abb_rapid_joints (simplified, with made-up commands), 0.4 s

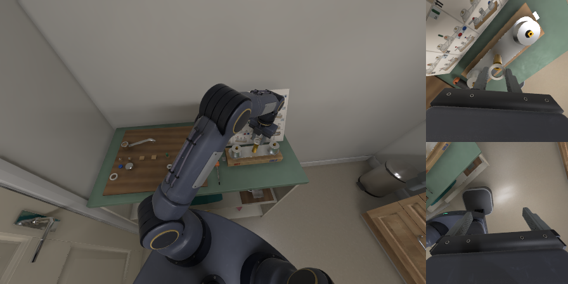R joints 28 -6 23 82 -18 101 -9, 332 -352 1286, 0 0 -100, 0 -100 0, 110. L joints -35 55 -26 70 2 65 -1, 555 33 1010, -1 0 -100, -31 -95 0, 36. Torso joints 577. Base. Head 25 52. Camera 41 30 1584, 56 27 -78, 43 -90 0
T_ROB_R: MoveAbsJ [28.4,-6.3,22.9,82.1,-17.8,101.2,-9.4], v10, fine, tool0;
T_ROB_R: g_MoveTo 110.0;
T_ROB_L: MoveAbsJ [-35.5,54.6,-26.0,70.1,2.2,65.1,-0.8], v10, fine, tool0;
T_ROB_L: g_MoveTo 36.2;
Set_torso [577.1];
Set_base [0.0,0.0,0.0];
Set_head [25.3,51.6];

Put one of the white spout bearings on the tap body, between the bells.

T_ROB_L: MoveAbsJ [-34.9,56.3,-25.5,69.8,2.2,63.7,-1.2], v40, fine, tool0;
T_ROB_L: g_MoveTo 0.1;
Set_base [0.1,0.0,0.0];
